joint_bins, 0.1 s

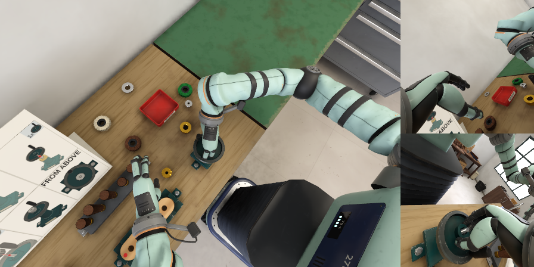R joints 65 33 -46 91 130 -105 -27, 437 -26 103, 0 0 -100, -54 84 0, 26, tips 13 19 105, 18 59 106, 3 56 106. L joints 45 71 -36 132 44 -49 77, 499 141 212, 41 -39 -82, -78 32 -54, 56, tips 13 -9 107, 18 -75 107, 4 -79 105. Torso joints 235. Base. Camera 399 123 710, 13 -26 -96, -77 -64 6

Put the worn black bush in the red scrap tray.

128 128 128 128 128 128 128 26 129 136 126 128 123 126 128 125 127 128 128 128 128 128 128 128 233 128 128 128 128 128 128 128 128 128 128 128 128 128
